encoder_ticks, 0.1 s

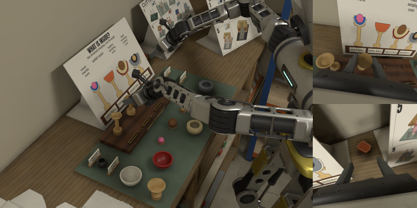R joints 101 86 -121 90 -126 43 62, 471 -596 82, 52 -37 -77, -58 -81 0, 69. L joints 89 -12 -109 53 67 -31 -136, 597 -205 127, 57 -51 -64, -67 -74 -1, 43. Torso joints 453. Base. Camera 576 841 992, -6 -76 -65, -100 7 0
3193,3021,667,3072,612,2533,2750,69,3059,1911,810,2649,2812,1692,495,43,453,0,0,2048

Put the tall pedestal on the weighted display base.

3159,2946,662,2941,691,2469,2697,69,3059,1912,810,2649,2812,1692,495,37,453,0,0,2048
